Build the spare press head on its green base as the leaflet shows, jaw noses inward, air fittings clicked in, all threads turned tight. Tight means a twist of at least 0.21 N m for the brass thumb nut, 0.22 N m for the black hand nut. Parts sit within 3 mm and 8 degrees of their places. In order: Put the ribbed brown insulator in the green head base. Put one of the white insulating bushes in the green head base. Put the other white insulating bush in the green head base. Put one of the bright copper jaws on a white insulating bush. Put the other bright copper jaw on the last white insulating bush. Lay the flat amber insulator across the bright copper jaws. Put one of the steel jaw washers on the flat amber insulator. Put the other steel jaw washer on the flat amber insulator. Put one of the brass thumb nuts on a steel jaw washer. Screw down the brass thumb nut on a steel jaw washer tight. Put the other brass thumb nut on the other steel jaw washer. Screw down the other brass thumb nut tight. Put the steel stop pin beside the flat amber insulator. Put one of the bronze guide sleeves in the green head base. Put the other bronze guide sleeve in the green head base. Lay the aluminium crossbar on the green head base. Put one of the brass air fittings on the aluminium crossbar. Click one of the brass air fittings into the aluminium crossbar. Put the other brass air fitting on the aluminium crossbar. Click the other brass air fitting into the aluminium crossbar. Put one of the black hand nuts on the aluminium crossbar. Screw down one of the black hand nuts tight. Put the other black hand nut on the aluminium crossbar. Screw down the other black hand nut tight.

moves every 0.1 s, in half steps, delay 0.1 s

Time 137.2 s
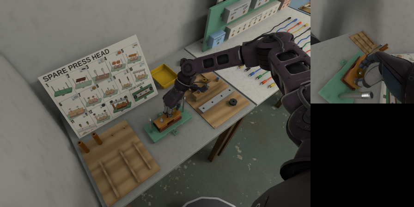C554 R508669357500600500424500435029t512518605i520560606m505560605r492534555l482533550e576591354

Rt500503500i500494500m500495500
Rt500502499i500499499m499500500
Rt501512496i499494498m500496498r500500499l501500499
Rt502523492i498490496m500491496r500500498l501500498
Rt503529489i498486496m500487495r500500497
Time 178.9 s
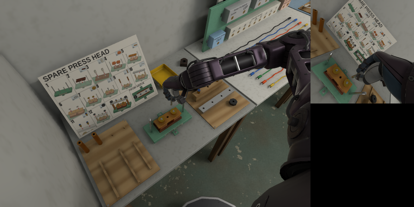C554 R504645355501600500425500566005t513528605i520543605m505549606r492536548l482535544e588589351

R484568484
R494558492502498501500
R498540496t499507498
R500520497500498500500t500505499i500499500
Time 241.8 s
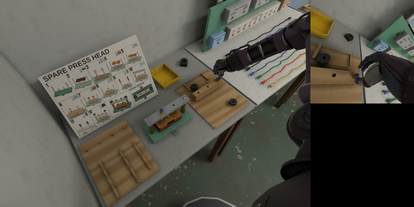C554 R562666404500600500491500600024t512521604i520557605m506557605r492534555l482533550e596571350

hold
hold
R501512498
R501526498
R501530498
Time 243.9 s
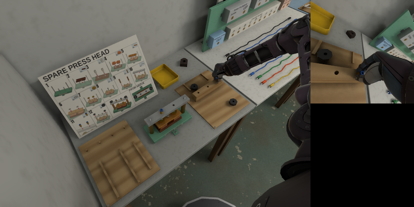C554 R562672404500600500491500600007t513528605i520546606m505549606r492534555l482533549e593575351

Ri499497499l501500498
Rr500500498
Rm500496498l500501498
hold
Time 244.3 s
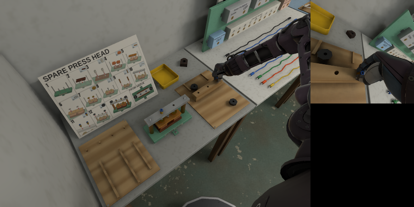C554 R562672404500600500491500600007t513528604i520545605m505549606r492534552l482533547e593575351

R497488497
R497468497
R486446486500496500500
R464430468500490500500e533462486
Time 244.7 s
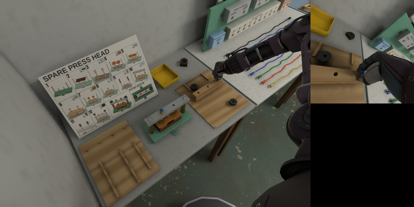C554 R562668404500600500491500600007t513527604i520545605m506549605r492534551l482534546e594573351

R441428449500484500500e531468484
R426438436500480500500t500507498r500501499
R418452427500478500500t500508498m499495498
R412460424500476500500r500501498l500500499
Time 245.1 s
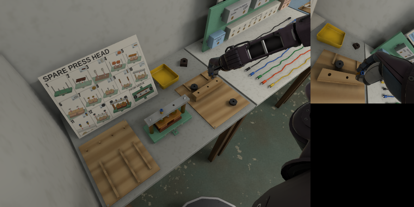C554 R550655394500600500479500598007t513528604i520545605m506549605r492535551l482534546e600567348

R410464423500476500500
R410466423497476500500m500495498
R412468422497476500500
R412468424500476500500
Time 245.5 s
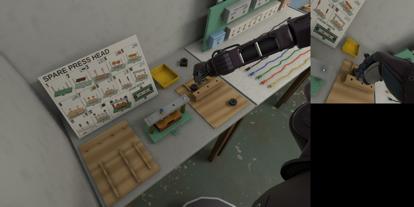C554 R532648378500600500463500593006t513528604i520545605m505549605r492535549l482534545e598567349

R414474426500476500500
R417482428500478500500
R426498436500480500500t499507498
R437516445500484500500t499505499i500498499m500496498
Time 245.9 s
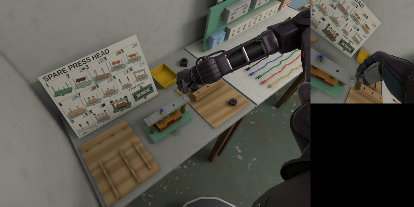C554 R515643364500600500449500586006t513528604i520545605m505549605r492535549l482534545e591573352

R455532460499488502500r500500501
R475540477l501500501
R490532490500496500500i500499500
R497516495
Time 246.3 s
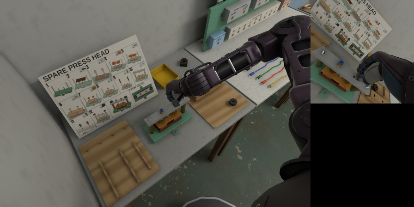C554 R507650357500600500442500582007t512527605i520545605m505549605r492535550l482534545e582581354

hold
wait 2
R501500498
hold
R503502497503500500500
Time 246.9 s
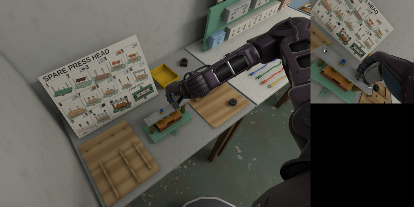C554 R507651357500600500442500581007t512527605i520545605m505549605r492535550l482534546e582582355

R500506497
R500506497
R498506499
hold
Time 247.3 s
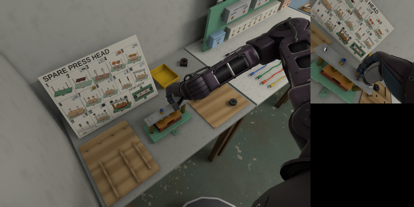C554 R507652357500600501442499581007t512527605i520545605m505549605r492535550l482534546e581582354

R500504497
R500506497
R500508497
R498508499
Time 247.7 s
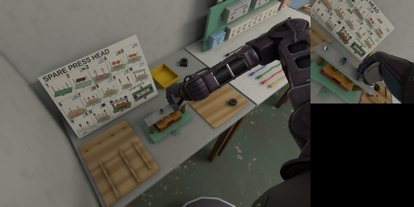C554 R507653357500600501442499581007t512528605i520545605m505549605r492535550l482534546e581583355

R500508497
R500506497
R500500497
Rt500507498m500495498
hold
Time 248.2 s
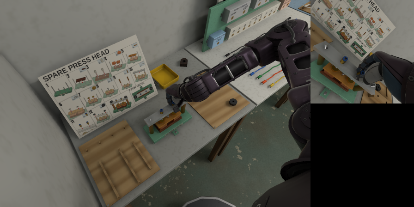C554 R507654357500600501442499581007t512528605i520545605m505549605r492535550l482534546e581583354

hold
Rl500500499
hold
Rt500506498
Rt500503499m500498499
Rt500499500i500501500m500501500l500500501
Rt500498500i500503500m500502500
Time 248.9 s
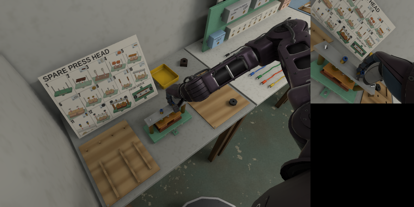C554 R507654357500600501442499581007t512528605i520545605m505549605r492535550l482534545e581583354

Rt500496500i500505500m500504500
Rt500493500i500511500m500507500r500500501l500500501
Rt500496500i500509500r500500502l500499502
Rt500499500i500505500m500503500r500500503l501499502
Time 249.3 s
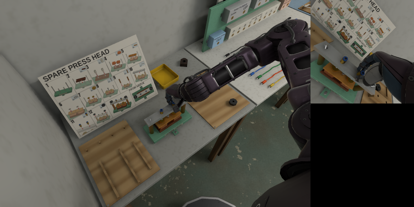C554 R507654357500600501442499581016t512524605i520551605m505554605r492535550l482534546e581583354

Rr500500502l501499502
R498494499m500499500r500500502l500500501
R500488497l500500502
R501478498
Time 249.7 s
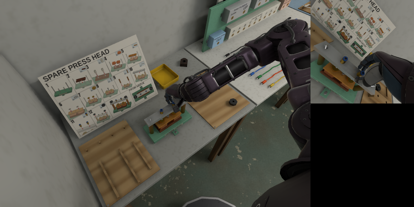C554 R507654357500600501442499581021t512522605i520556605m505557605r492535553l482533548e581583354

R501470498497500500500r500499501
R500472497
hold
Rr500499501
